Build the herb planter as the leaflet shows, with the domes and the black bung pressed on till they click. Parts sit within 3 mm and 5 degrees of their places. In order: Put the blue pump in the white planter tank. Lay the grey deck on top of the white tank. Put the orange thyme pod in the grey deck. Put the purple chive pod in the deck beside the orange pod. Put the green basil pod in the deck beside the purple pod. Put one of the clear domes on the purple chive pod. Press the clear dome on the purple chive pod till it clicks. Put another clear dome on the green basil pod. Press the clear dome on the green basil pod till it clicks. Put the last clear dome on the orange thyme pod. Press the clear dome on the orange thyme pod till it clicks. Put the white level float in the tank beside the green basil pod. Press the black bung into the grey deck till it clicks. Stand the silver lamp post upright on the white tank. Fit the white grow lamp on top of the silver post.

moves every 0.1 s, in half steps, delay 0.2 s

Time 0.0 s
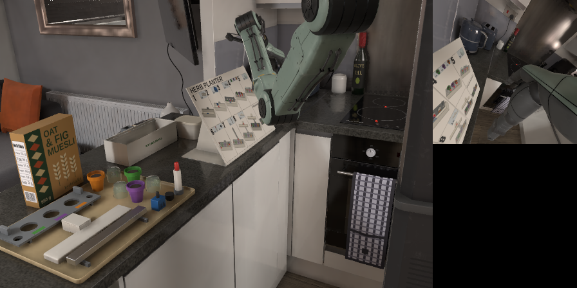C521 R545586624500599511572492569115t519487648i527625649m505626650r484626645e543581525

hold
Rm500498500
Ri497500500m500477498r500488501
Ri495500500m501448482r500451492
Ri493500499m502436455r502430465
Rm502454450r503441438
Rm502481465r503473445
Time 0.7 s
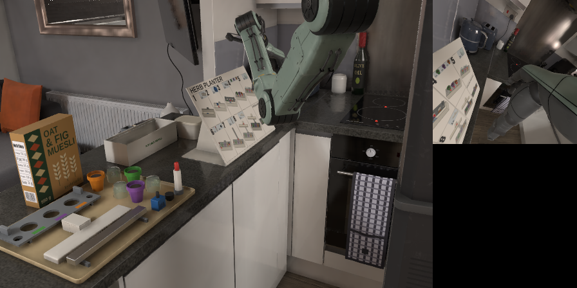C521 R545586624500599511572492569098t519487648i523624649m506584639r483591643e543581525

Rr501495471
Rm500499493r500500491
Rm500500494
R500494500m500500496r500500499
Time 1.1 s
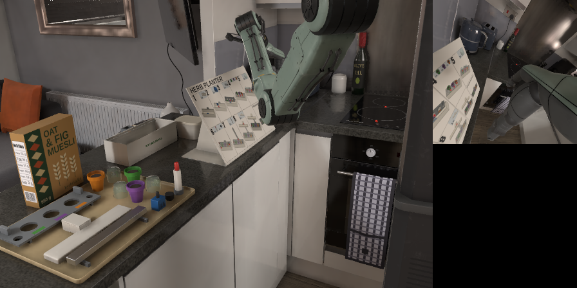C521 R545586624500599511572492569081t520487647i520621650m508553595r486548581e543581525

R500482500e500482500
R500472500e501470498
R501472498e501472498
R501486498e501486498
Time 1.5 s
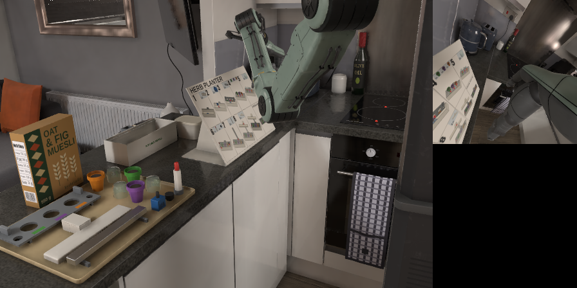C521 R545583624500599511572492569081t520487647i520621650m508553590r487548580e543579525

hold
hold
hold
hold
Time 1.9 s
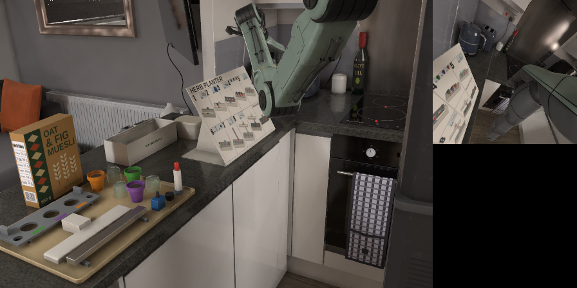C521 R545580624500599511572492569081t520487647i520621650m508553590r487548580e543575525

hold
B500500497
B500500492
B500500484
B500500477
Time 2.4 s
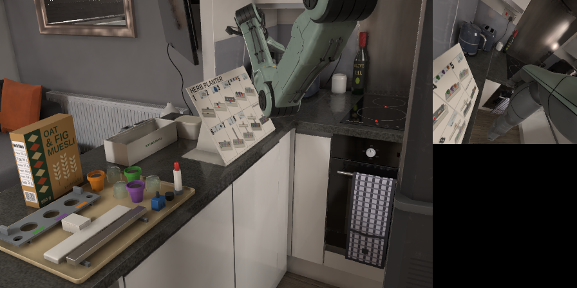C521 R545580624500599511573492568081t520487647i520621650m508553590r487548580e543575525

B500500470
R502500499 B500500464
B500500458
R502500501 B500500453
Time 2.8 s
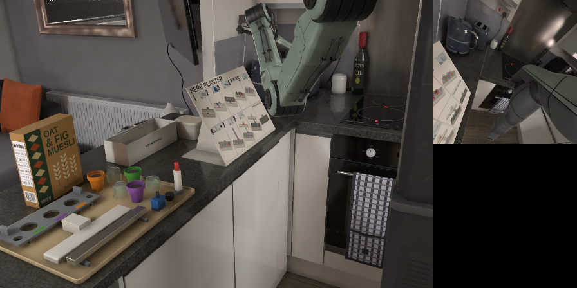C521 R557580626501599511577492563081t520487647i520621650m508553590r487548580e549575527

B500500449
B500500444
B500500440
R502498499 B500500437
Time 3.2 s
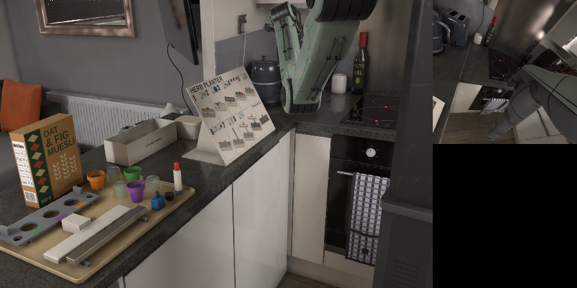C521 R584580627503599511585492552081t520487647i520621650m508553590r487548580e561575531

B500500436
B500500435
B500500434
B500500433
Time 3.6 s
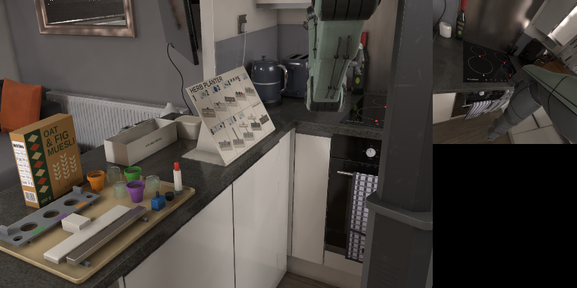C521 R619580623504599510594492534081t520487647i520621650m508553590r487548580e578575533

B500500434
B500500436
B500500439
R498500499 B500500442
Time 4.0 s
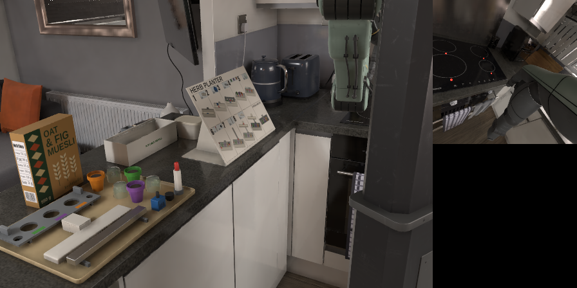C521 R654580611506599509599492514081t520487647i520621650m508553590r487548580e596575531

B500500445
B500500449
B500500455
B500500460
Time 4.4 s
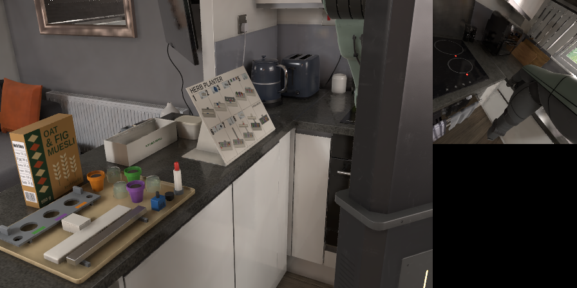C521 R683580594508599508600492496081t520487647i520621650m508553590r487548580e611575527

R498500501 B500500466
B500500473
B500500480
B500500486
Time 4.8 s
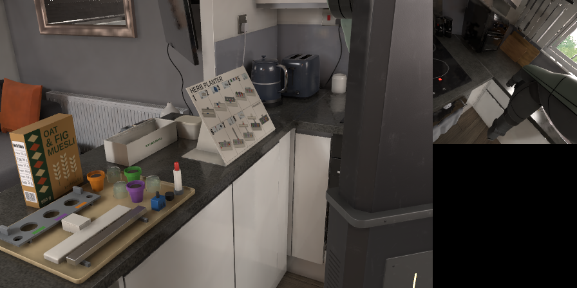C521 R701580580509599507598493483081t520487647i520621650m508553590r487548580e621575522

R498500501 B500500493
B504500498
B515500500
R499500504 B528500501
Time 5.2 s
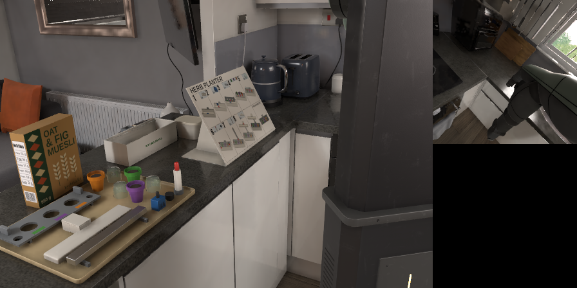C521 R707580574509599506597492479081t520487647i520621650m508553590r487548580e624575520

B539500501
B547500501
B550500501
B548500500
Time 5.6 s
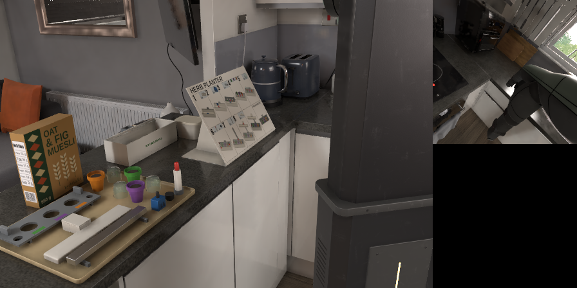C521 R705580584509599507597493479081t520487647i520621650m508553590r487548580e622575531

B542500500
B532500500
B518500500
B506500501
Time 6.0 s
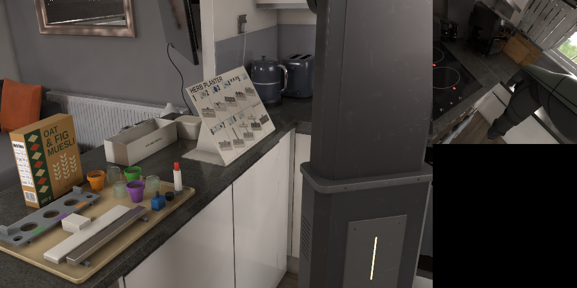C521 R701580607509599506597492479081t520487647i520621650m508553590r487548580e618575552

B501500506
R500496492 B501500513
B502500521
R495502509 B503500529
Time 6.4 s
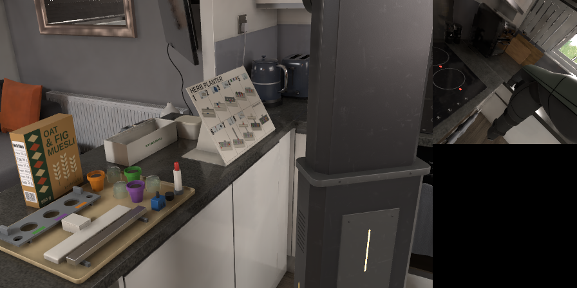C521 R700580612509599506598492479081t520487647i520621650m508553590r487548580e617575557

B505500536
B506500542
R499498498 B506500547
B507500552
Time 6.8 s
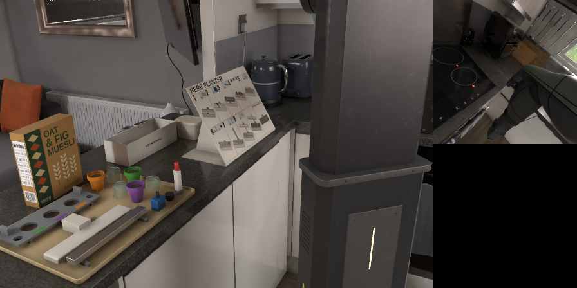C521 R690580622508599507599492486081t520487647i520621650m508553590r487548580e610575562

B508500557
B508501561
R498500501 B508501563
B508501564
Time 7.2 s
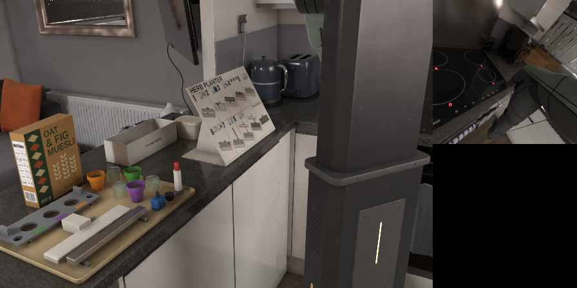C521 R663580643507599508600492504081t520487647i520621650m508553590r487548580e596575570

R499498498 B509501564
B509501565
B509501564
B508501563
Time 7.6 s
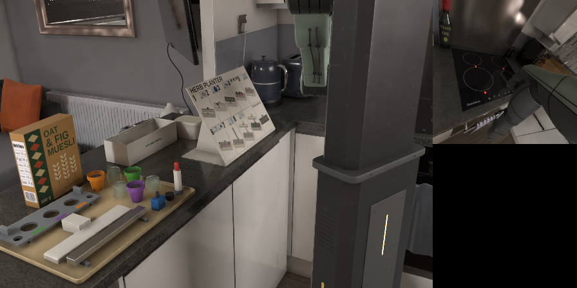C521 R627580662506599509597492524081t520487647i520621650m508553590r487548580e577575577

B508501560
B507501556
B507501551
B506501546
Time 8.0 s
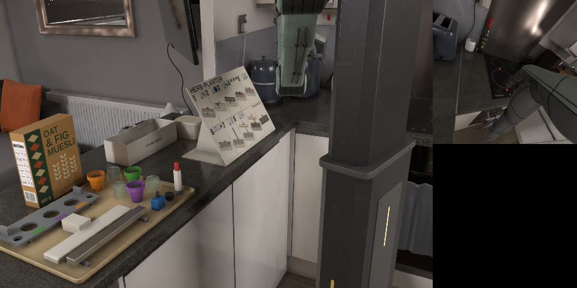C521 R590580673504599510590492542081t520487647i520621650m508553590r487548580e557575579

R502500501 B505500540
B504500534
B504500528
R502498499 B503500521
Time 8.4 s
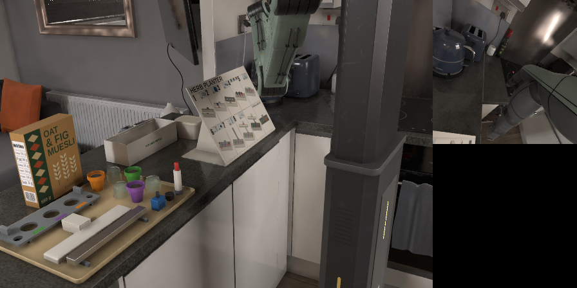C521 R561580676502599511583492555081t520487647i520621650m508553590r487548580e543575579

B502500513
R504500501 B501500506
hold
R502500499
